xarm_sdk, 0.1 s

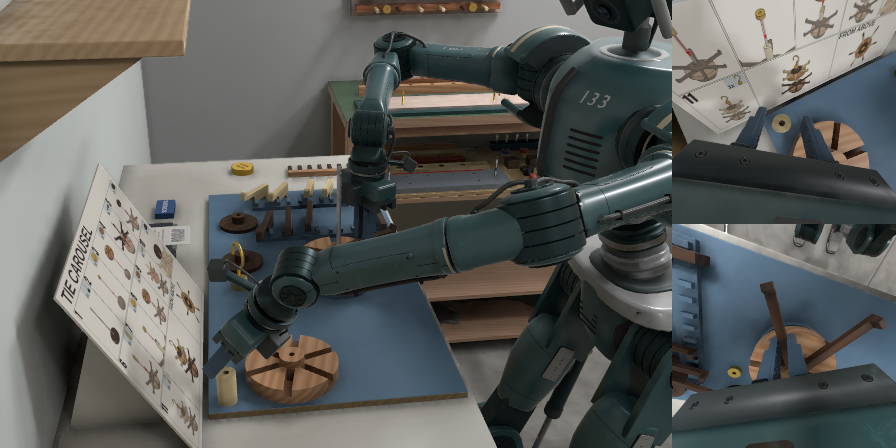R 394 -191 82, 3 2 -100, -41 91 0, 11. L 686 132 87, 43 -41 -80, -70 -72 -1, 48. Base. Camera 759 1068 756, -22 -87 -44, -97 24 1
right.set_servo_cartesian([393.7, -190.6, 81.8, 179.7, 1.8, -155.8])
right.set_gripper_position(84)
left.set_servo_cartesian([685.8, 131.8, 87.3, -179.5, -36.6, -44.5])
left.set_gripper_position(374)
base.move(0.0, 0.0, 0.0)

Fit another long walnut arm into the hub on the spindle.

right.set_servo_cartesian([393.6, -190.6, 81.8, 179.8, 1.9, -155.8])
right.set_gripper_position(200)
left.set_servo_cartesian([685.9, 131.8, 87.1, -179.5, -36.6, -44.5])
base.move(0.1, 0.0, 0.0)
